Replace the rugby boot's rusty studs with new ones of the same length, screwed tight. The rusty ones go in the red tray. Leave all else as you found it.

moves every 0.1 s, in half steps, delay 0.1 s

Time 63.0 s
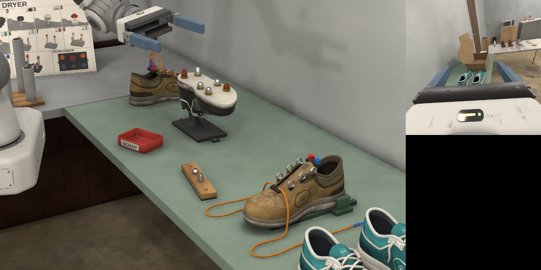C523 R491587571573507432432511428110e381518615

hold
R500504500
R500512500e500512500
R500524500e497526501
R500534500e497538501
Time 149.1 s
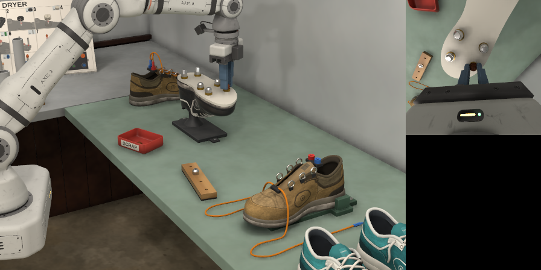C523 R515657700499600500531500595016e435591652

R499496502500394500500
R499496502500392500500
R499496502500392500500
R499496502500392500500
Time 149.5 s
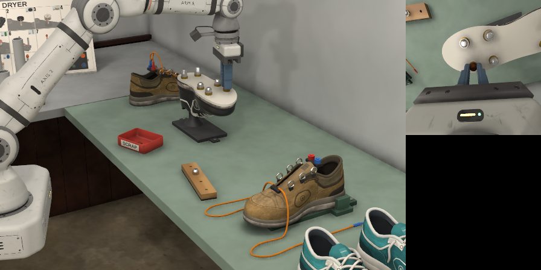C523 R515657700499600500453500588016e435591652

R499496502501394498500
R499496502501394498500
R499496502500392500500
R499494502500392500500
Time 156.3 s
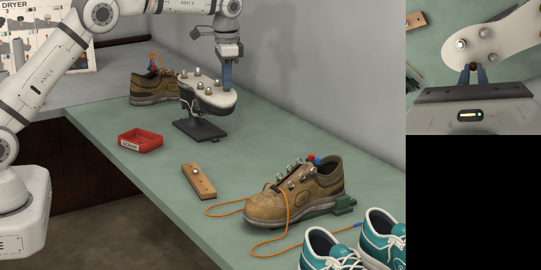C523 R515657700500600500474500597016e435591652

R499494502498388499500
R499494502500388500500
R499494502500390500500
R499492502500390500500
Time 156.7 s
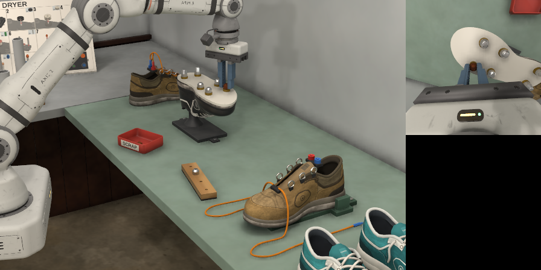C523 R515657700500600500407500536016e435591652

R499492502500388500500
R499492502500388500500
R499492502500388500500
R499492502500388500500
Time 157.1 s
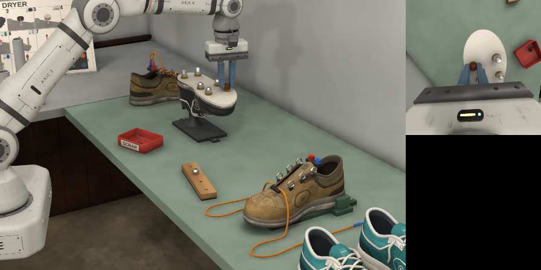C523 R515657700499600500406499465016e436591652

R499492502501388498500
R499492502501390498500
R499492502500390500500
R499492502500390500500
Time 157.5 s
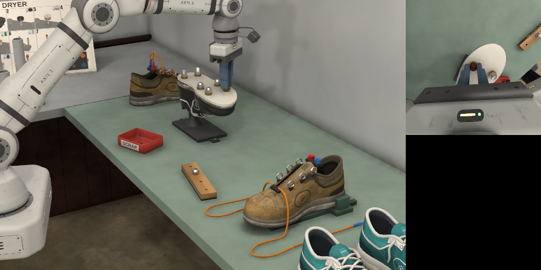C523 R515657700500600500473500404016e435591652

R499492502500398500500
R499492502500414500500
R499492502500450500500
R499492502501482498500
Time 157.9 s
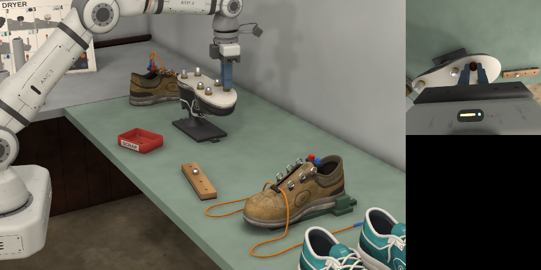C523 R515657700500600500532500405016e435591652

hold
hold
R499496502500518500510
R499498502500540500509
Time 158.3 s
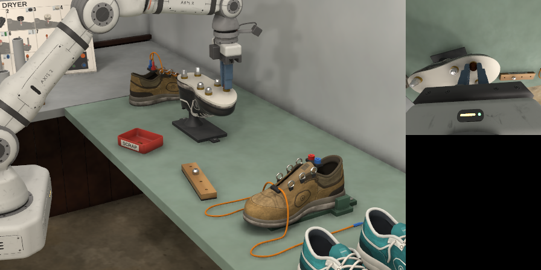C523 R515657700500600500533500406016e435591652

R499498502500570500500
R500500500500596500500
R500500500500610500500
R500500500501612498500
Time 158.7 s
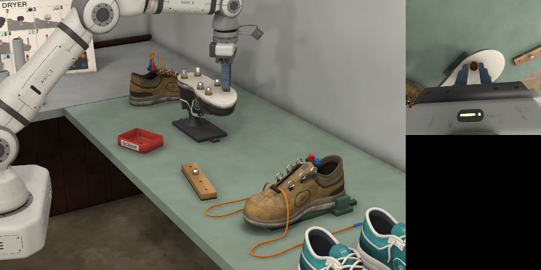C523 R515656700500600500466500406025e435591652

R500500500501610498500
R498498499500610500500
R500500500500612500500
R500500500500612500500
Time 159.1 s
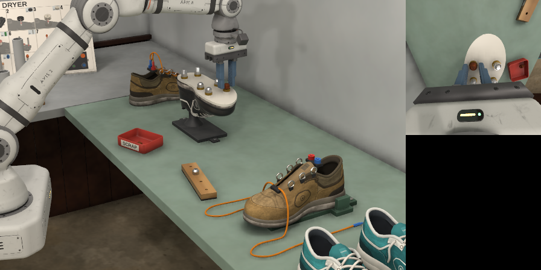C523 R515656700500600500407500462025e435591652

R500500500500612500500
R500500500500612500500
R500500500502610501500
R498498499502610501500
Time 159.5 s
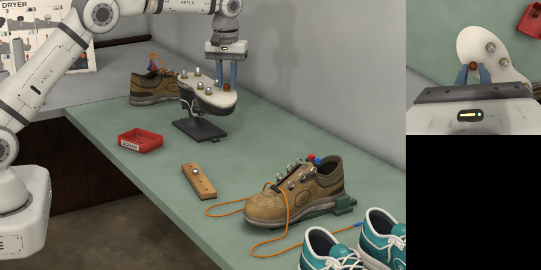C523 R515657700500600500410500543025e435591652

R499498497500612500500
R500500500500612500500
R500500500500610500500
R500500500500610500500
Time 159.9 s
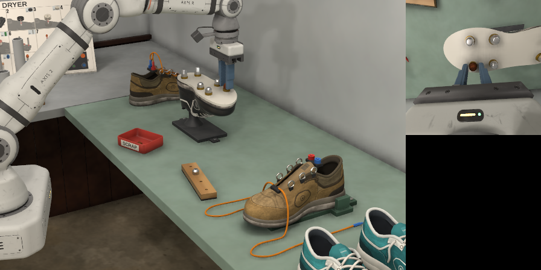C523 R515657700500600500472500596025e435591652

R500498500500612500500
R500498500500612500500
R500500500500612500500
R500500500500612500500
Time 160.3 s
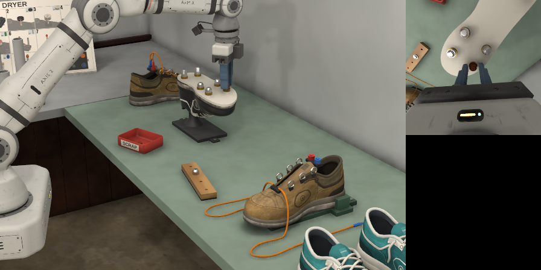C523 R515656700500600500552500585025e436591652

R500500500501610498500
R498498499501610498500
R498498499500612500500
R500500500500612500500
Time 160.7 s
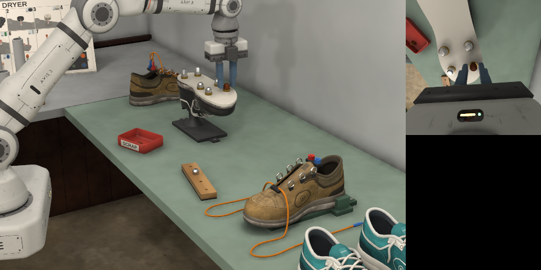C523 R515656700500600500598500518025e435591652

R500500500500610500500
R500498500500608500500
R500500500500602500500
R500500500501586498500
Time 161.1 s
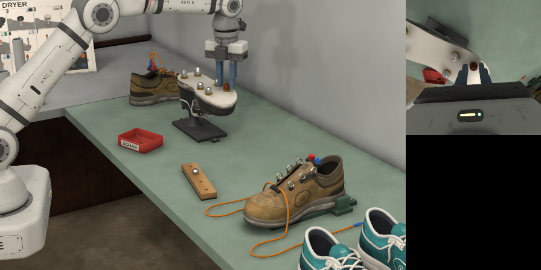C523 R515657700499600500582500442025e436591652

R500498500501550498500
R500498500500518500500
hold
hold
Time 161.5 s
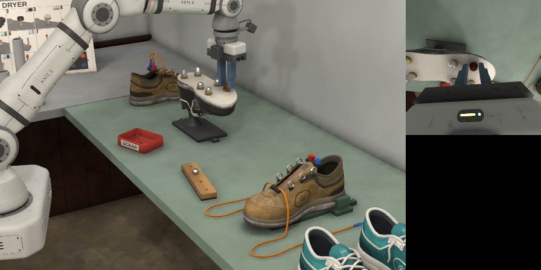C523 R515657700500600500566500425025e435591652

R498498499500482500475
R498500499500462500500
R500500500500432500500
R499500502500404500500
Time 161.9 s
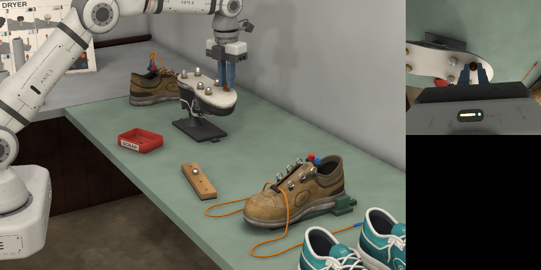C523 R515656700500600500585500447016e435591652

R499500502500390500500
R499500502500388500500
R499498502500388500500
R499498502500388500500
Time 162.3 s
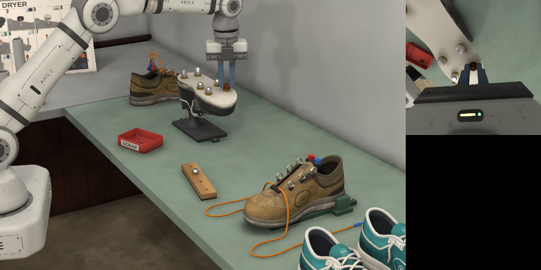C523 R515656700500600500596500526016e435591652

R499496502500390500500
R499494502500390500500
R499494502500388500500
R499494502500388500500
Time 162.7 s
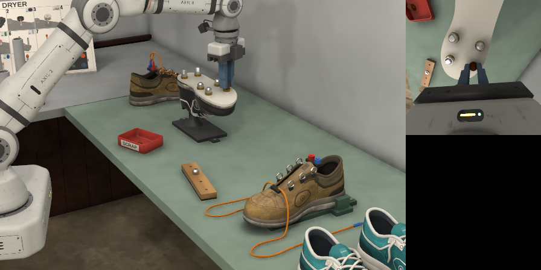C523 R515656700500600500545500589016e435591652

R499494502500388500500
R499494502500388500500
R499494502500390500500
R499494502500390500500
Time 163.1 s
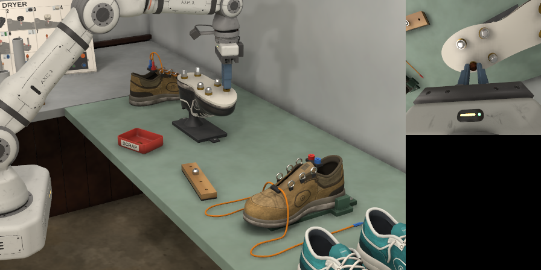C523 R515656700499600500464500593016e435591652

R499494502500388500500
R499494502500388500500
R499494502500388500500
R499494502501388498500
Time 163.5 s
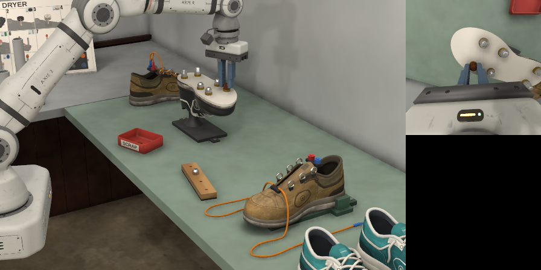C523 R515656700499600500411499546016e436591652

R499494502501388498500
R499494502500390500500
R499494502500390500500
R499494502501388498500
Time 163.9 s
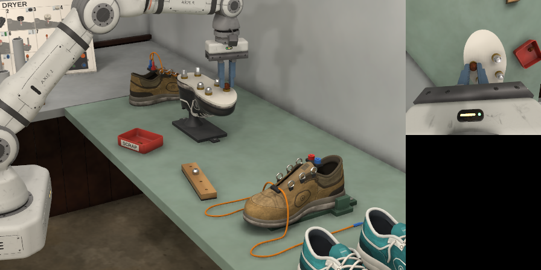C523 R515656700499600500406499465016e436591652

R499494502501388498500
R499494502500388500500
R499494502500388500500
R499494502500390500500
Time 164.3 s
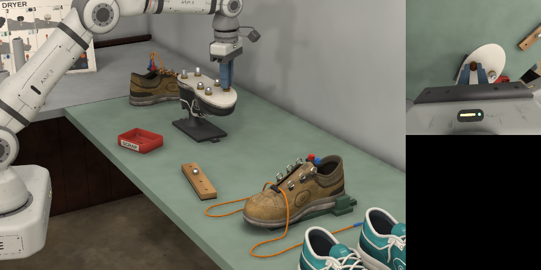C523 R515656700500600500464499407016e435591652

R499494502500400500500
R499494502500416500500
R499494502500450500500
R499494502500482500500
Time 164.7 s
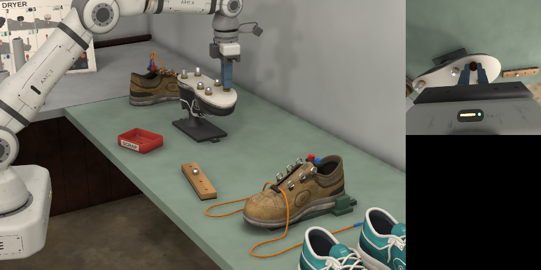C523 R515656700500600499530500405016e435591652

hold
hold
R499496502501516498510
R499498502501538498509
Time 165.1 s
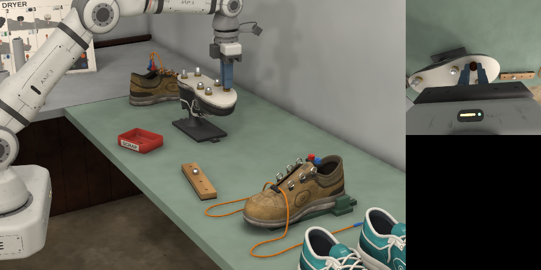C523 R515656700500600500530500405016e435591652

R499498502500570500500
R500500500500598500500
R501502498500610500500
R498500499500612500500
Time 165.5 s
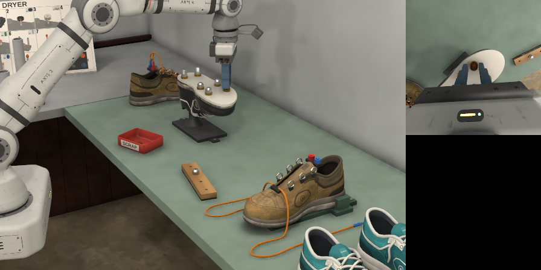C523 R515656700500600500466500406025e435591652

R500500500500612500500
R500498500500610500500
R500498500500610500500
R498500499501612498500
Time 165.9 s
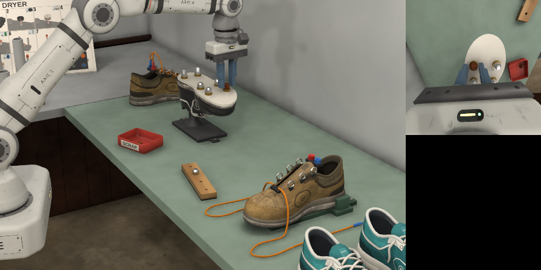C523 R515656700500600500412499453025e435591652

R498500499501612498500
R500498500500612500500
R500500500502612501500
R500500500502610501500
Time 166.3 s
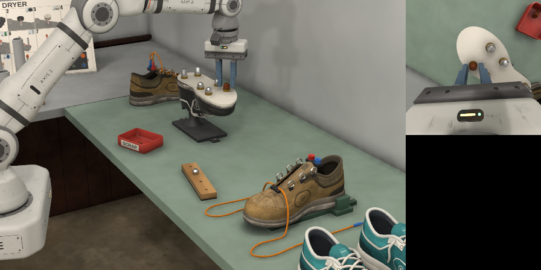C523 R515656700500600500410500544025e435591652

R500498500500610500500
R500500500500612500500
R500500500500612500500
R498498499500610500500
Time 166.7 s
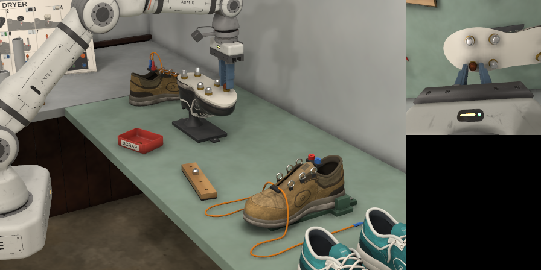C523 R515656700500600500472500596025e435591652

R500500500500610500500
R500500500500612500500
R500500500500612500500
R500500500501612498500
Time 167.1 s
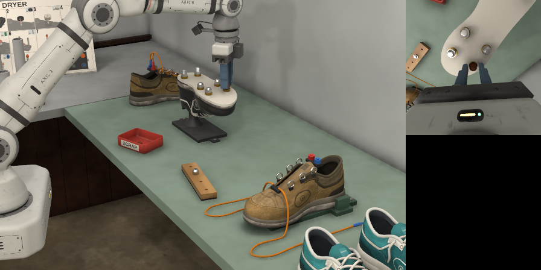C523 R515656700500600500543501590025e435591652

R500498500501610498500
R498498499500610500500
R500500500502612501500
R500500500500612500500
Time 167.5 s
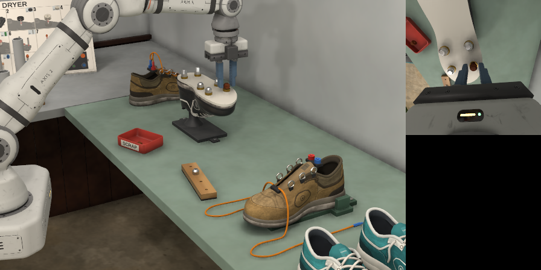C523 R515656700500600500596500529025e435591652

R500498500500612500500
R499500502500610500500
R500500500501600498500
R498500499501584498500
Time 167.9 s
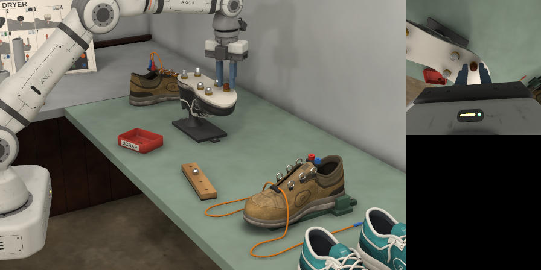C523 R515656700500600500582500442025e435591652

R498498499500550500500
R500500500500518500500
hold
hold
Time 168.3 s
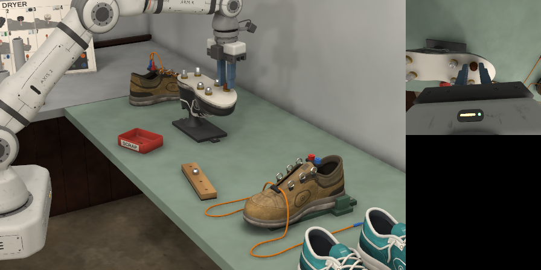C523 R515656700500600500566500425025e435591652

R500498500500482500475
R500500500500462500500
R500500500500432500500
R499500502500404500500
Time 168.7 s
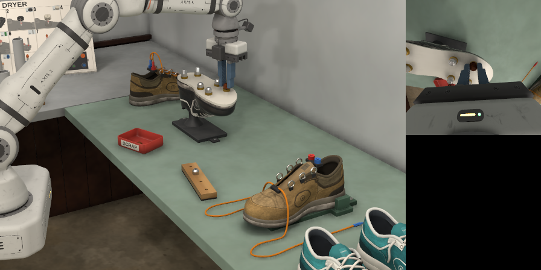C523 R515656700500600500585500447016e435591652

R499500502500392500500
R499500502500388500500
R499498502500388500500
R499498502500388500500
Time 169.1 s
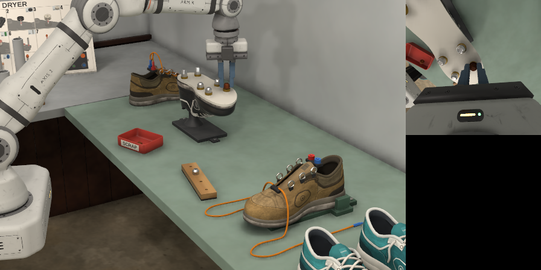C523 R515656700500600500596500526016e435591652

R499496502498388499500
R499494502498390499500
R499494502500390500500
R499494502500388500500
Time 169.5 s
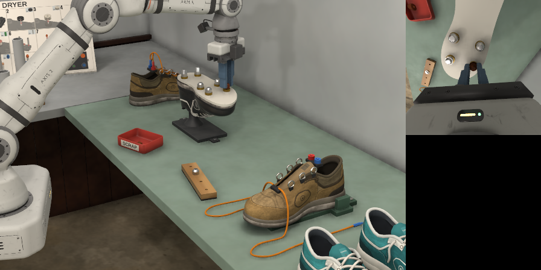C523 R515656700500600500555500584016e435591652

R499494502500388500500
R499494502500388500500
R499494502500388500500
R499494502500388500500
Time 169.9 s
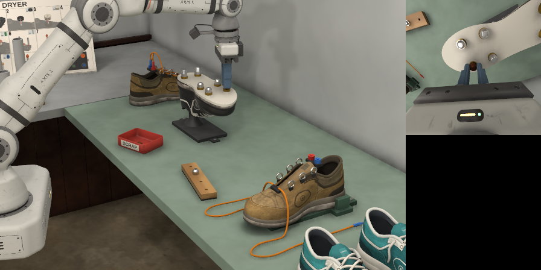C523 R515656700500600500474500597016e435591652

R499494502500390500500
R499494502500390500500
R499494502500388500500
R499494502500388500500
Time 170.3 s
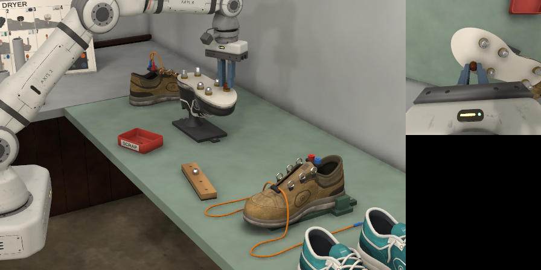C523 R515656700500600500407500536016e435591652

R499494502500388500500
R499494502500388500500
R499494502500388500500
R499494502500390500500
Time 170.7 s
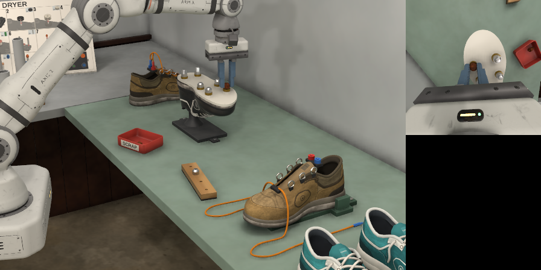C523 R515656700499600500411499455016e435591652

R499494502500390500500
R499494502500388500500
R499494502500388500500
R499494502500390500500
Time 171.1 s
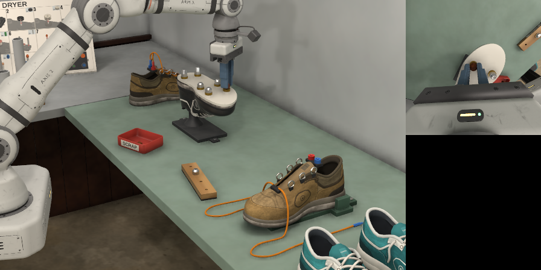C523 R515656700500600500473500404016e435591652

R499494502500400500500
R499494502500414500500
R499494502500448500500
hold
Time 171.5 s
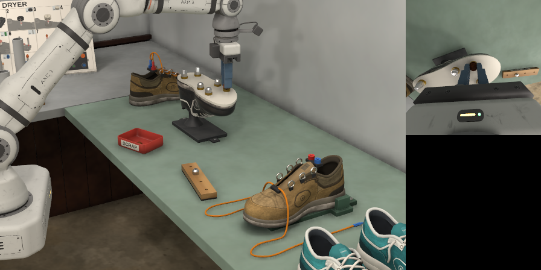C523 R515656700500600500533500406016e435591652

hold
hold
R499496502500516500510
R499498502500534500509
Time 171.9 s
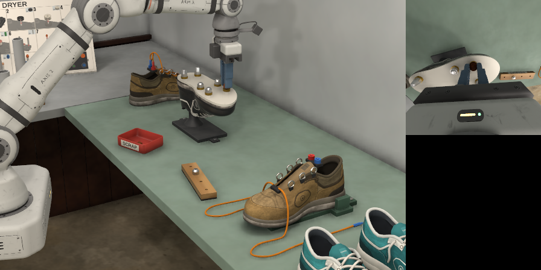C523 R515656700500600500530500405016e435591652

R499498502501562498500
R499498502500588500500
R498500499500600500500
R501502498500600500500
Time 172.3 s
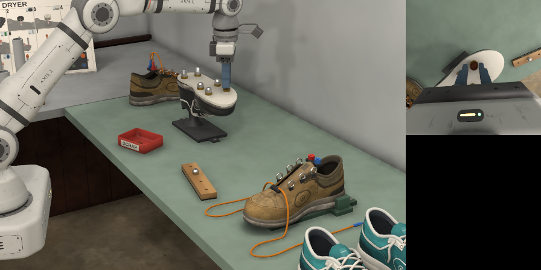C523 R515656700500600500482500402025e435591652

R498498499500600500500
R500498500500600500500
R500500500500600500500
R500500500500600500500
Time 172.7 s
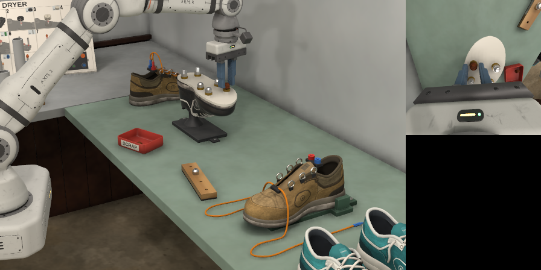C523 R515656700500600500414500449025e435591652

R500500500500600500500
R500500500500598500500
R498500499500598500500
R498498499500600500500
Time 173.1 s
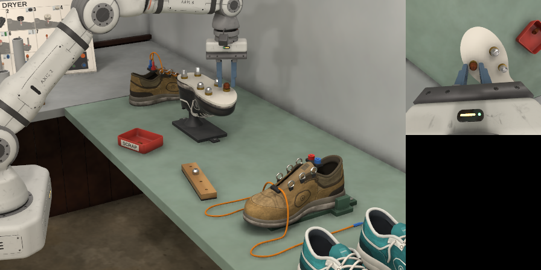C523 R515656700500600500402500520025e435591652

R500498500500600500500
R500500500500600500500
R500500500500600500500
R500498500501598498500
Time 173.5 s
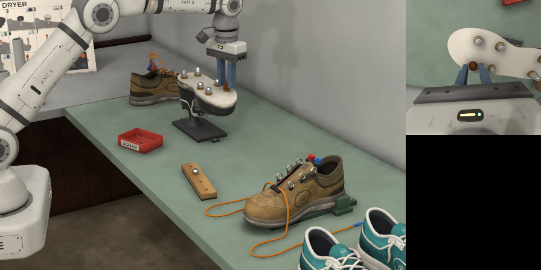C523 R515656700500600500442500582025e435591652

R500498500501590498500
R498500499500576500500
R500500500500546500500
hold
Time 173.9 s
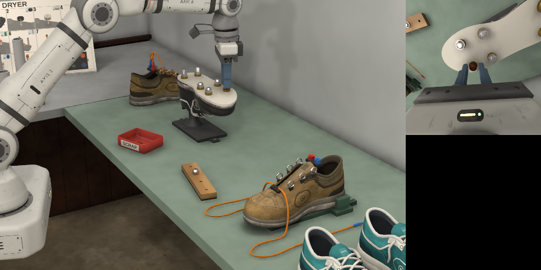C523 R515656700500600500493500600025e435591652

hold
hold
R500500500500484500475
R498500499500466500500
